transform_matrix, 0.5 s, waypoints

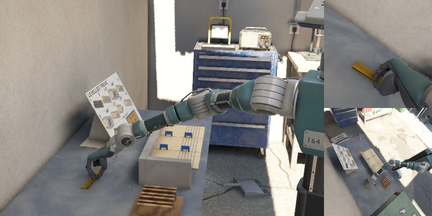R 66 -825 15, 5 -9 -100, 24 -97 10, 3, tips 16 38 122, 23 56 124, 7 56 124, -10 41 57, -21 40 51. Base. Camera 1243 113 809, -83 -45 -32, -48 88 1
matrix: 0.971 0.236 0.046 0.066 0.240 -0.967 -0.088 -0.825 0.024 0.096 -0.995 0.015; gripper: 0.003; thumb: 0.016 0.038 0.122; index: 0.023 0.056 0.124; middle: 0.007 0.056 0.124; ring: -0.010 0.041 0.057; little: -0.021 0.040 0.051
base: 0.000 0.000 0.000

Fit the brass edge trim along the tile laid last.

matrix: 0.967 0.253 0.045 0.068 0.256 -0.963 -0.082 -0.819 0.022 0.091 -0.996 0.041; gripper: 0.000; thumb: 0.018 0.055 0.116; index: 0.022 0.049 0.122; middle: 0.005 0.047 0.120; ring: -0.010 0.044 0.056; little: -0.022 0.042 0.051
